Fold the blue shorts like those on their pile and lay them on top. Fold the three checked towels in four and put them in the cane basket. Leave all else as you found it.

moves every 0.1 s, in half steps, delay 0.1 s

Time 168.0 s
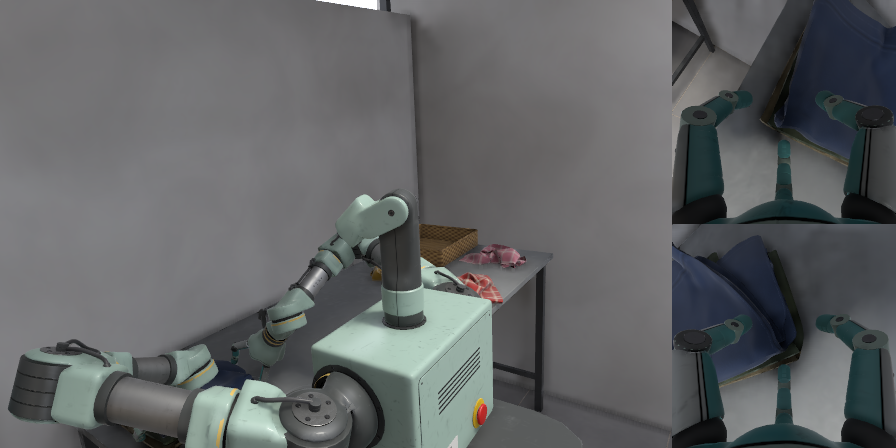C514 R435662535449576541583556499081t500452646i542524647m458525646e512584553 L395662484449576540480444580080t500548647i542476647m458476647e398587402

R525464483497500498500 L518464478498500496500
R526460485495500497500 L520460479496500495500
R522454490e520464498 L516454482
R518452497498500496500 L513452487496500495500
R513446501 L508446495
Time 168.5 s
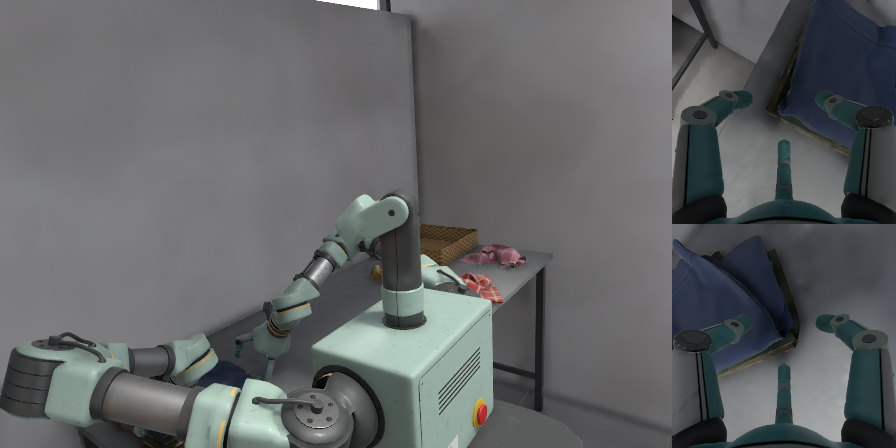C514 R440655533451578539584555497081t500452646i542524647m458525646e516578553 L398655480451578539479446581080t500548647i542476647m458476647e399581398

R511444505 L506444499
R511440509498500499500 L505438503
R510434511 L504436505
R509430515 L505430510
R508428517 L504428512e517458499
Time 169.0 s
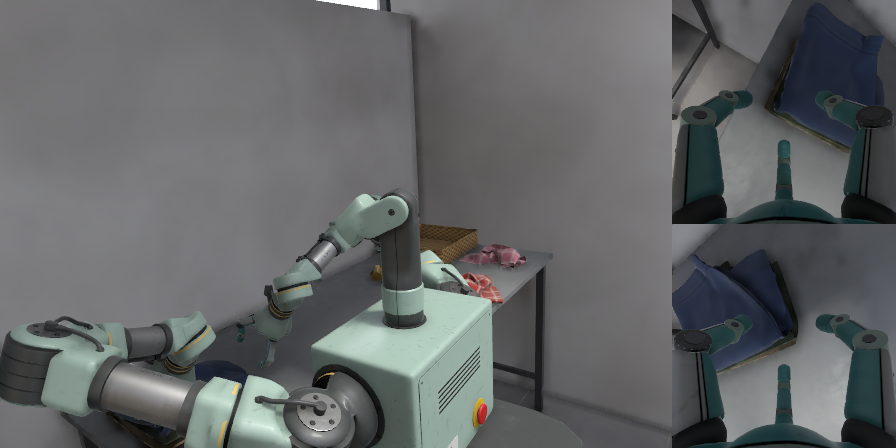C514 R442644534451579538584554497081t500452646i542524647m458525646e522571553 L399644480452579538478447582080t500548647i542476647m458476647e401574396

R506428518 L502428515e518458502
R504434519 L502432515
R504442517 L500442514
R501454513 L503456511
R502472508 L500472507
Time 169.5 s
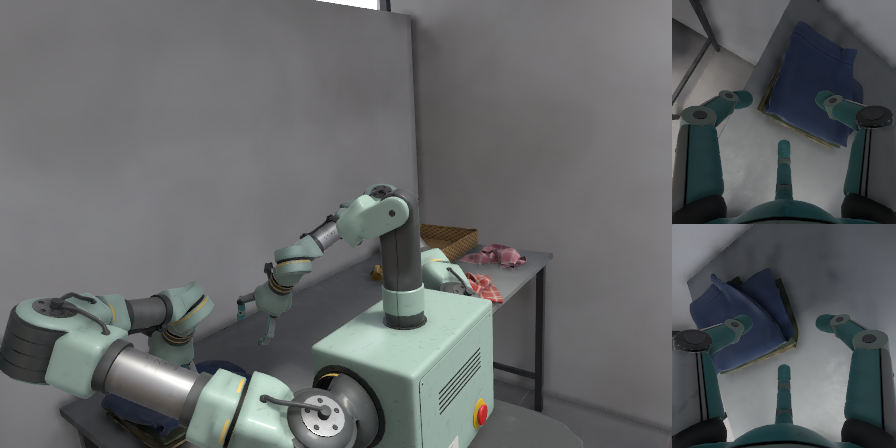C514 R443631538451579538584553497081t500452646i542524647m458525646e529565552 L399631483452579538478447582080t500548647i542476647m458476647e405567397

hold
hold
hold
hold
R497498498t500508500i493496500m507496500
R489498498t500512500i490494500m510494500
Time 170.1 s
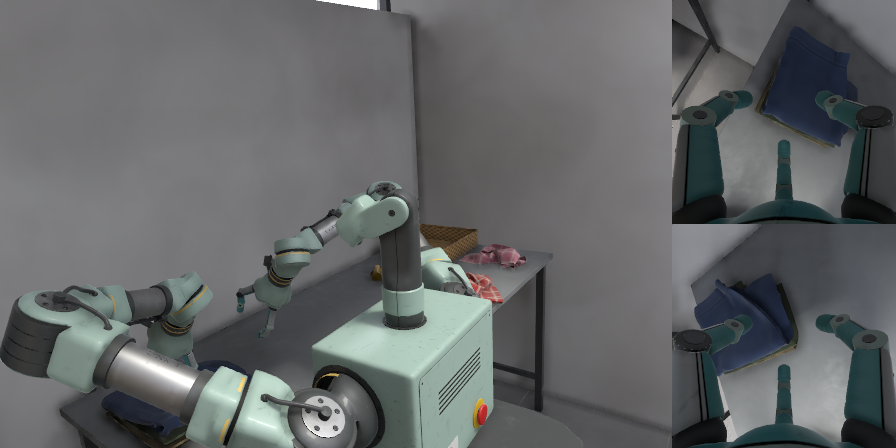C514 R443629539452579538584554497078t500453646i541523647m459524646e529564552 L399629484452579538478447582080t500548647i542476647m458476647e405566397

R482498498499500502500t500512500i490494500m510494500
R475498499t500512500i489494500m510494500
R471498498t500512500i489494500m510494500
R464498497498498503500t500512500i489494500m510494500
R457498497t500512500i489494500m510494500
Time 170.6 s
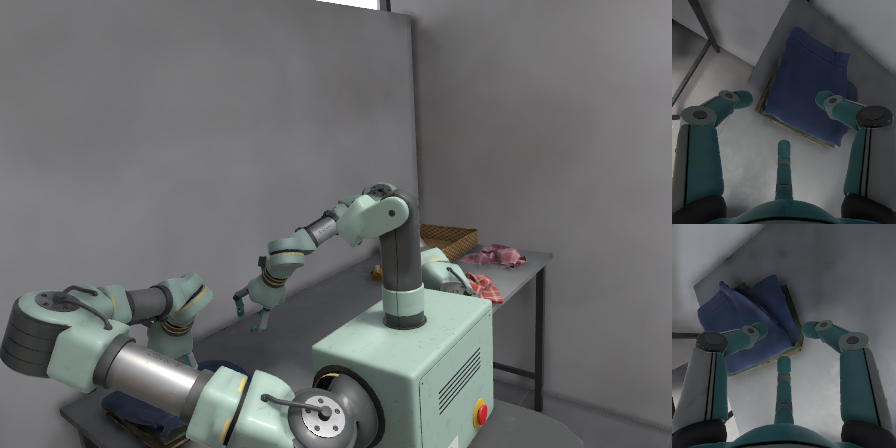C514 R437629539451579537584554496040t500474647i524514647m475515647e525565551 L399629484452579538478447582080t500548647i542476647m458476647e405566397

R452498498496498502500t500512500i489494500m510494500e465510492
R447500498496498502500t500511500i489494500m510494500e458510488
R443502497495498504500t500505500i495497500m509495500
R440504498t500503500i496497500m505497500
R437504499497498505500t500502499i496498498m503498498
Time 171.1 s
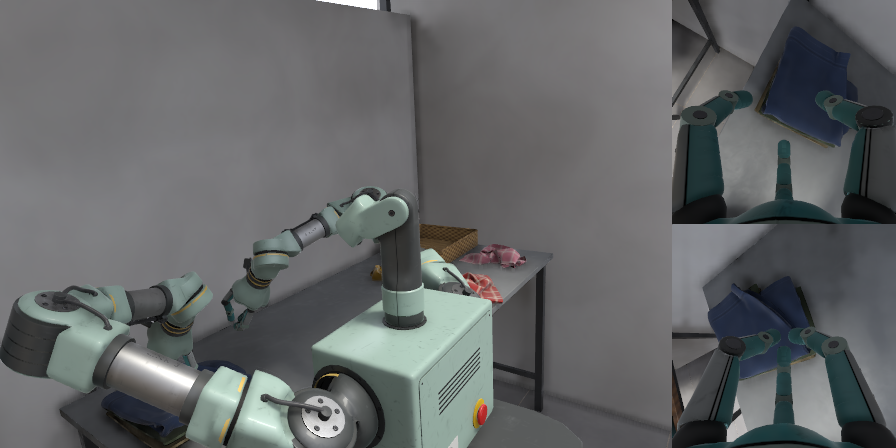C514 R426629538449579534583556496012t500487647i512507647m488507647e518567549 L399629484452579538478447582080t500548647i542476647m458476647e405566397

R437504499497498505500t500508497i490494495m507496495
R438506497494498506500t500501500i499500500m501499500
R440508498t500498501
R443508497495498504500
R444508498497498505500
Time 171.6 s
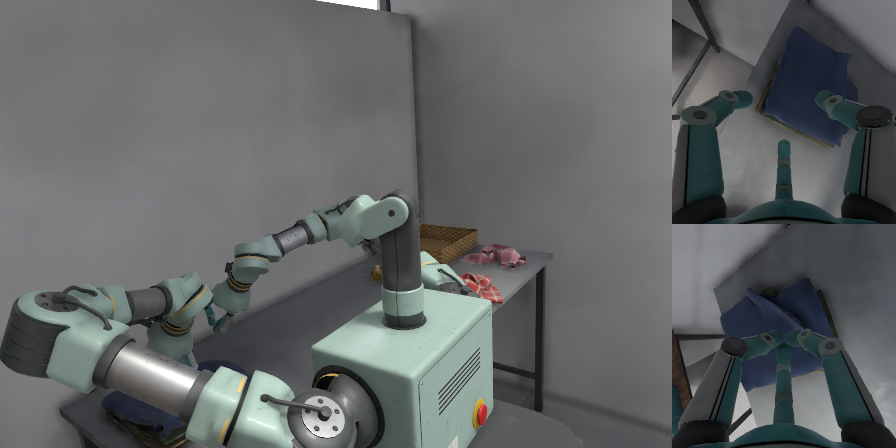C514 R413631538447579531582557495007t500488646i510506646m490506646e509572547 L399629484452579538478447582080t500548647i542476647m458476647e405566397

R444508498496498507500i501500500
R446510499497498505500
R448510500495498504500
R451512500495498504500
R452510498495498504500
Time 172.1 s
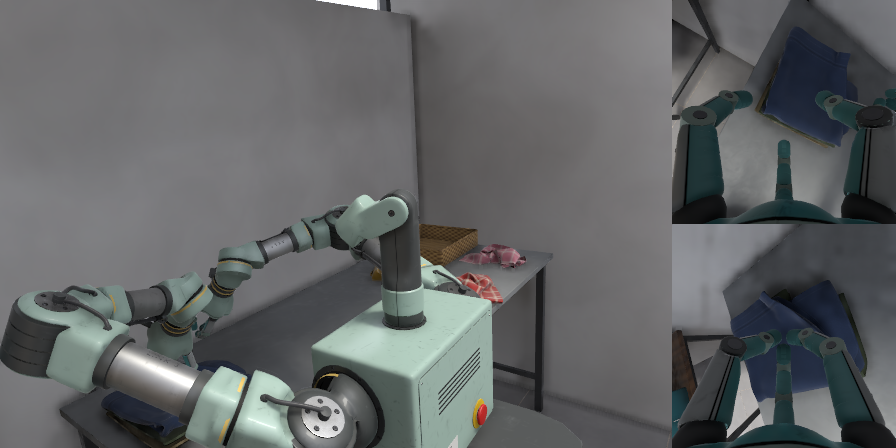C514 R402634538444578528580559494008t500488647i510506646m490506646e501577544 L399629484452579538478447582080t500548647i542476647m458476647e405566397

R453512496497496505500
R454510497497498505500
R456514499497498505500
R458512500494498506500
R460514501
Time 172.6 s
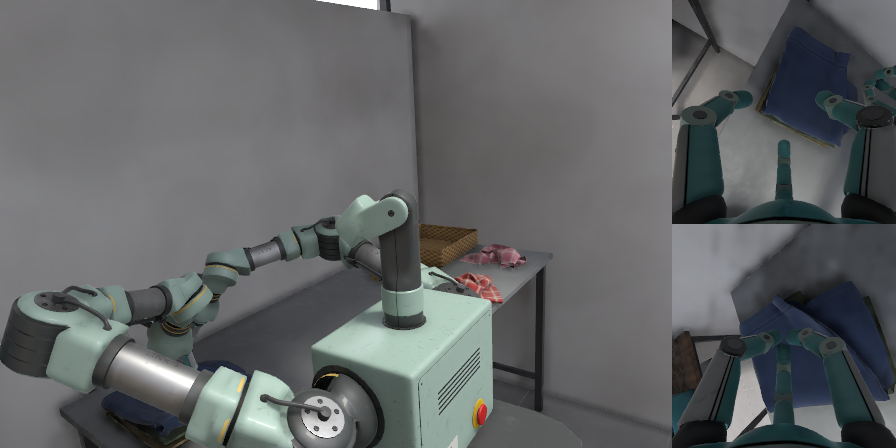C514 R392637538442577525579561494008t500488647i510506646m490506646e495582541 L399629484452579538478447582080t500548647i542476647m458476647e405566397

R461512499495498504500
R462514500
R463514498
R465518499
R466520498
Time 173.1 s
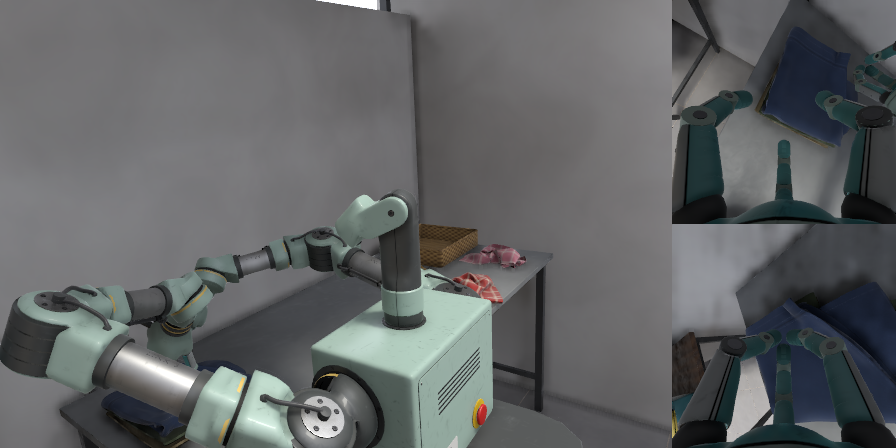C514 R384640538440577523578562493008t500488647i510506646m490506646e489588537 L399629484452579538478447582080t500548647i542476647m458476647e405566397

R468522499
R469524497
R469524500
R472526499
R474528500
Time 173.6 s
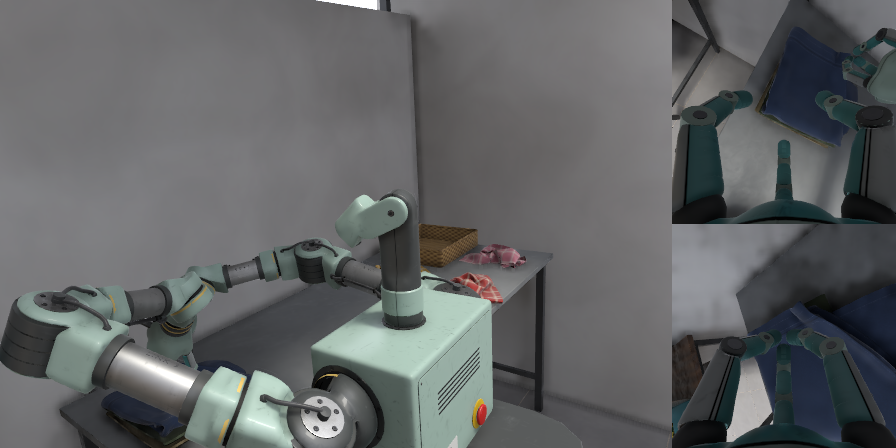C514 R377646538440577523578562493008t500488647i510506646m490506646e482593531 L399629484452579538478447582080t500548647i542476647m458476647e405566397

R477528500
R479528499
R481524500
R484522499
R487520499
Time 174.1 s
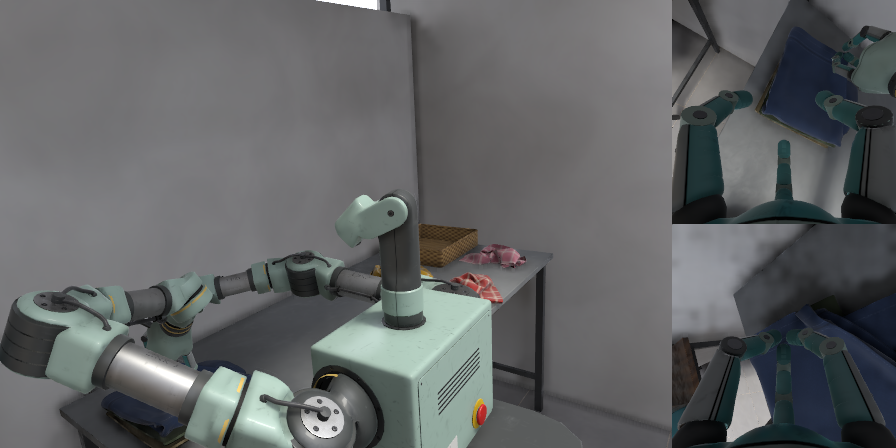C514 R372651538440577523578562493008t500488647i510506646m490506646e478599526 L399629484452579538478447582080t500548647i542476647m458476647e405566397

R491516499
R494516499
R496510500
R498508499
hold
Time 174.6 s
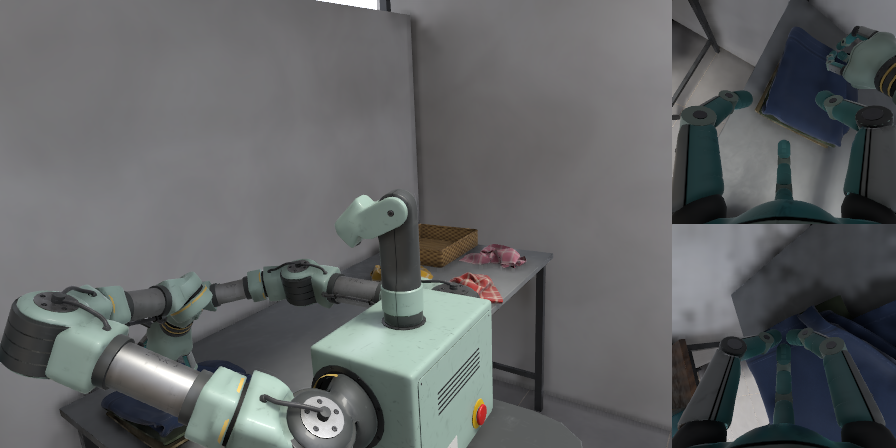C514 R369655538440577523578562493008t500488647i510506646m490506646e475602523 L399629484452579538478447582080t500548647i542476647m458476647e405566397

R503500499
hold
hold
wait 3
R507496500
hold
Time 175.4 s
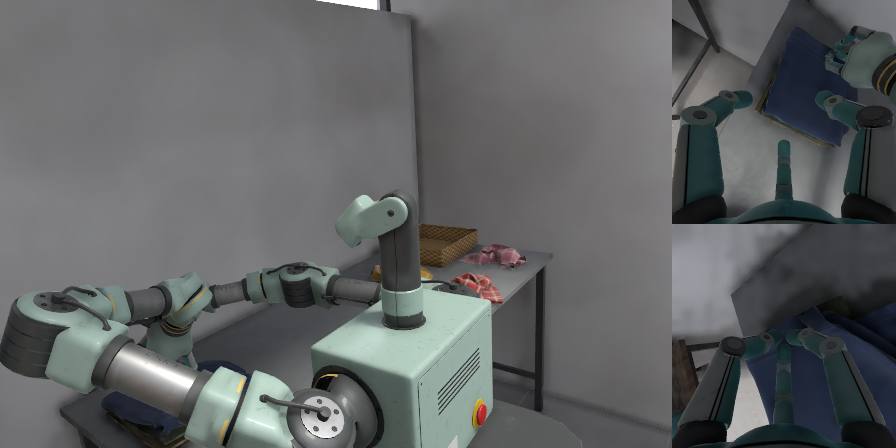C514 R369655538440577523578563493008t500488647i510506646m490506646e475602523 L399629484452579538478447582080t500548647i542476647m458476647e405566397

hold
hold
hold
R507498500
R508500503
R510500506
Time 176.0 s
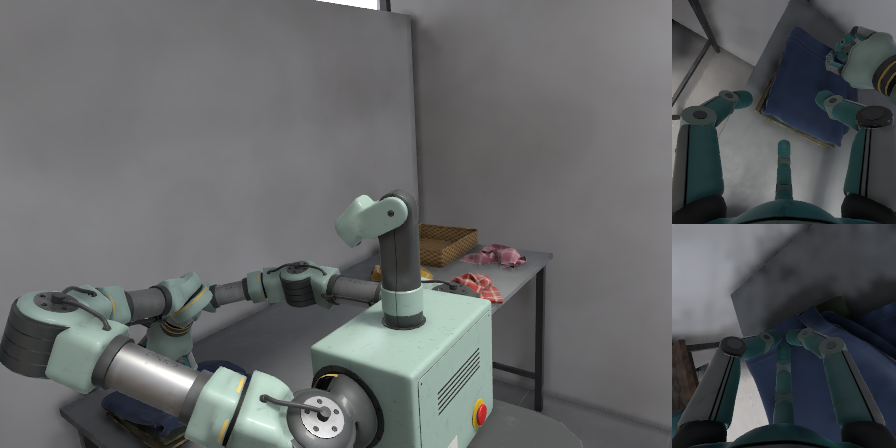C514 R369655538440577523578563493008t500488647i510506646m490506646e476602523 L399629484452579538478447582080t500548647i542476647m458476647e405566397

R509502508
R511504509
R511506509
R513506510
R513504510
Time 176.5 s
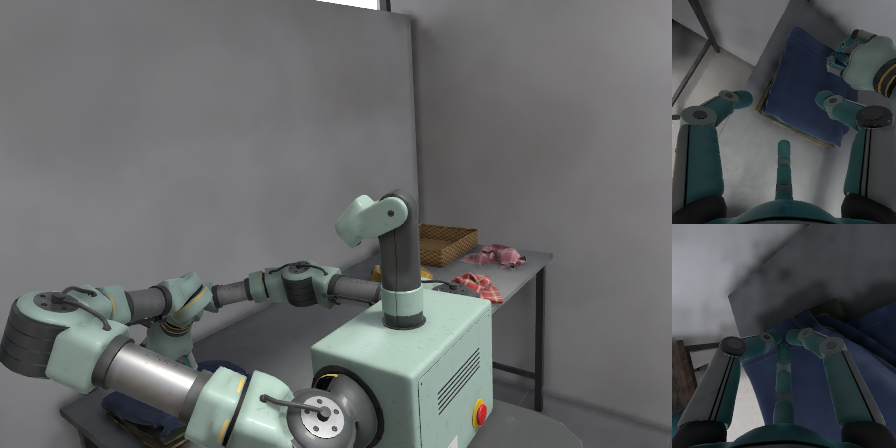C514 R370657540440577523578563493008t500488647i510506646m490506646e477603525 L399629484452579538478447582080t500548647i542476647m458476647e405566397

R511504512
R511504512
R511506509501498503500
R511506509
R511506509
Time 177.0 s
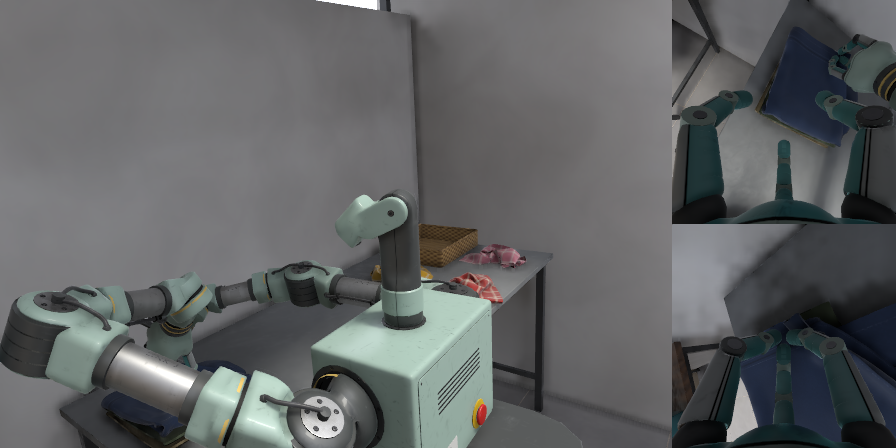C514 R372658542440577523577563493008t500488647i510506646m490506646e478604527 L399629484452579538478447582080t500548647i542476647m458476647e405566397

R511506512500500500500
R513506510
R511506509
R511506509
R509506508
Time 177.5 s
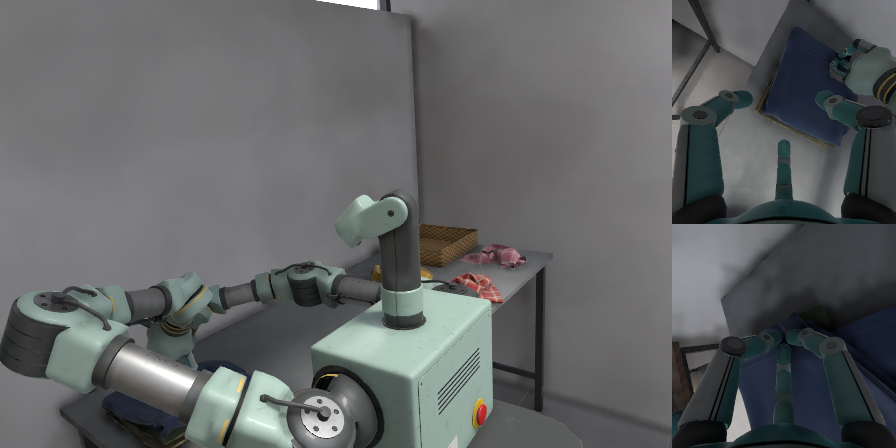C514 R373660544440576522577563494008t500488647i510506646m490506646e479605529 L399629484452579538478447582080t500548647i542476647m458476647e405566397

R511508509
R512508507
R511508509
R511506509
R511506509
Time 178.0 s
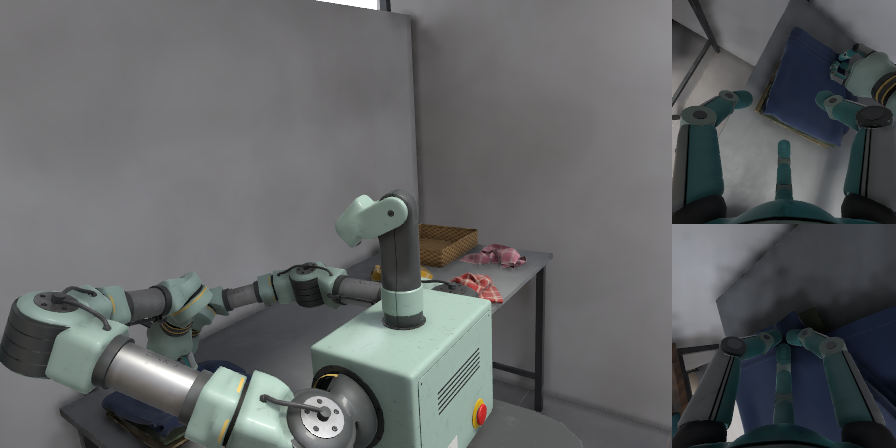C514 R374662546440576522577563494008t500488647i510506646m490506646e480606530 L399629484452579538478447582080t500548647i542476647m458476647e405566397

R511506509
R510508506
R510508506
R510508506
R511508509
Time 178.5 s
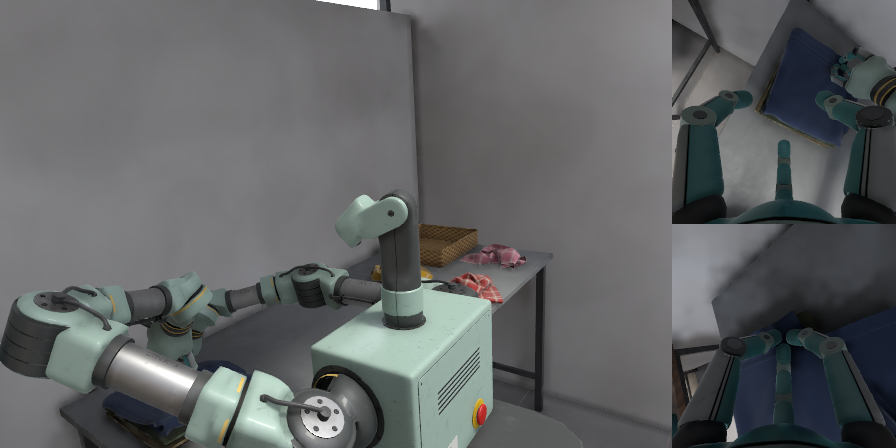C514 R376664548439576522577563494008t500488647i510506646m489505646e481607532 L399629484452579538478447582080t500548647i542476647m458476647e405566397

R511510509
R512510507
R510508506
R510506506m500501500
R508504503
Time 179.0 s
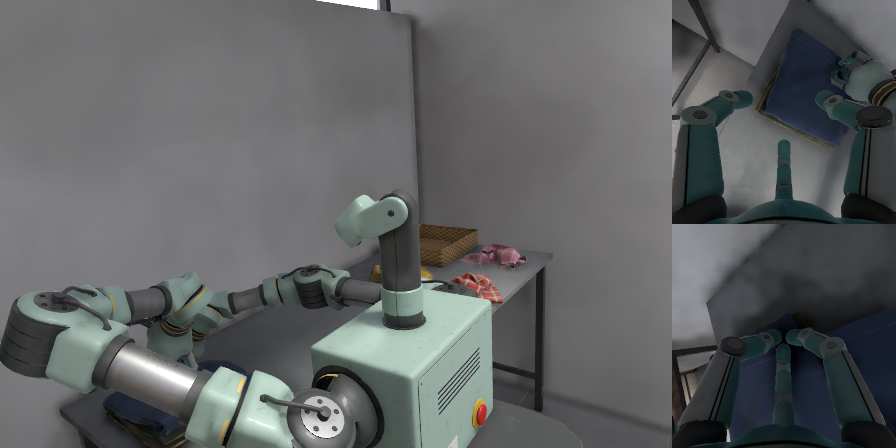C514 R377666550440576522577563494008t500488647i510506646m489505646e483609533 L399629484452579538478447582080t500548647i542476647m458476647e405566397

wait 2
Rm501502501
Rm501503501
hold
Rt500499500i501501500m500504500
R504496500t500491500i508505500m492509500
R504494500t500484500i514508500m483514500
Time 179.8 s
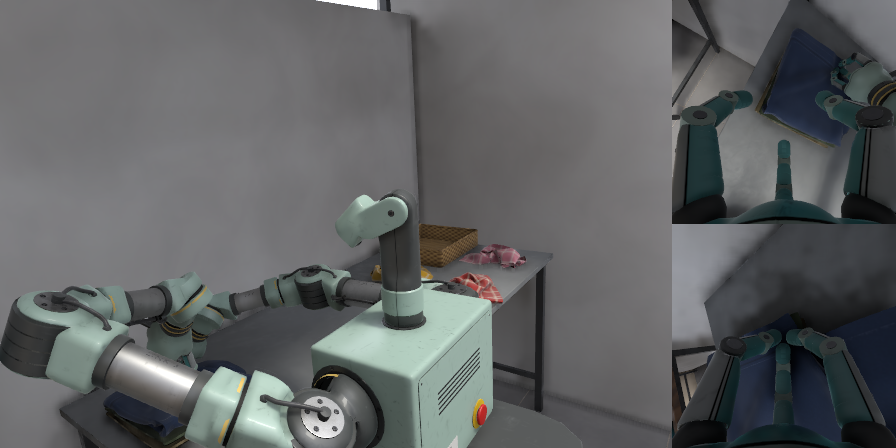C514 R377667550440576522577563494011t500485647i512507646m489506646e483609533 L399629484452579538478447582080t500548647i542476647m458476647e405566397

R504490500i513508500m482514500 L504496500501500498500
R505488496m483513501 L506496499499498497500
R506486494m486511501 L506496499
R506484494m489510502 L506498499498498496500
R508480495498500499500 L506496499499498497500
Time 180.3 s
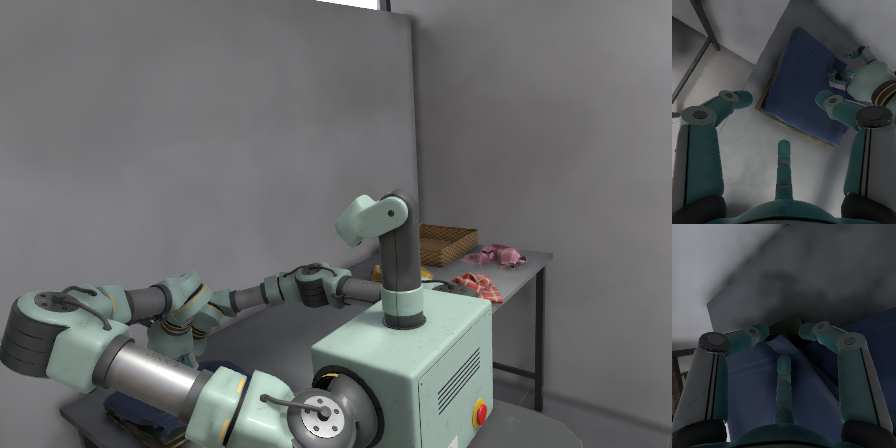C514 R378665550440576523577563494044t500472647i525514646m472517645e483607534 L399629484453580537476448582080t500548647i542476647m458476647e405566397

R509478496m494505502 L507496500499498494500
R509474496m497503502 L508496498499498494500
R512470496m500501502 L510496499499498494500
R514466497501500498500m502499501 L511496497499496494500
R518464497m506494500 L513496499497496493500
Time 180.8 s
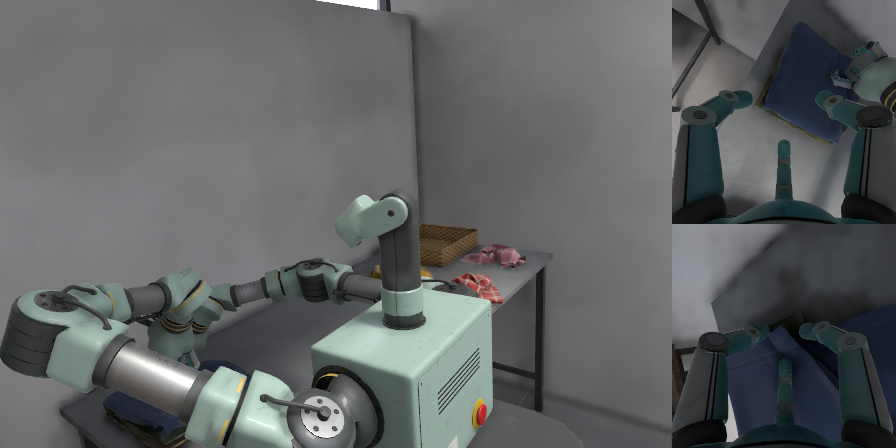C514 R379660550440577522578563493047t500472647i525514646m468521648e485604535 L400629484455582536473449582080t500548647i542476647m458476647e405566397

R521462497500500496500m507494499 L513496499496494491500
R525458497500498493500m506495499 L514496500496494491500
R535458496499496490500 L515498498496494488500
R545454495499494487500 L517498499496492488500
R558454494500494486500 L517498499496492488500
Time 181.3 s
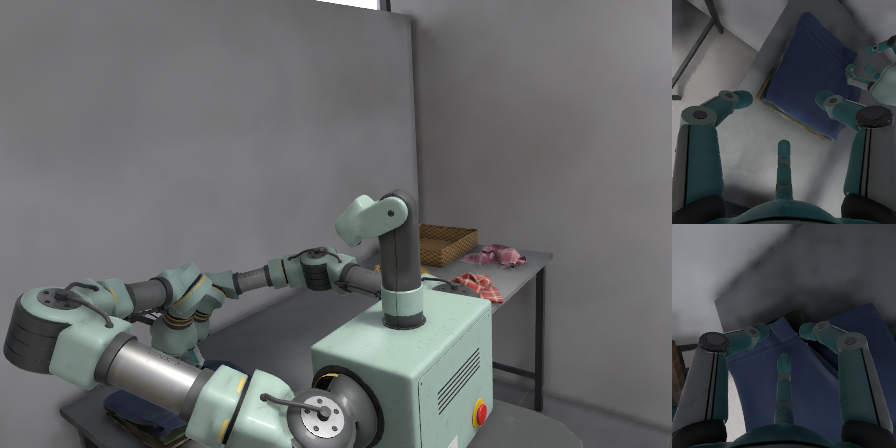C514 R384653549444580521581559494041t500472647i525514646m475515647e488597538 L403629483460586532466454582080t500548647i542476647m458476647e406565398

R567450495501494484500 L519496500496492488500
R577450494501494484500 L520496498496492488500
R582452493499494483500 L522496499494492487500
R588456491498494485500 L522498499494492487500
R590460492499494483500 L522498499494492487500
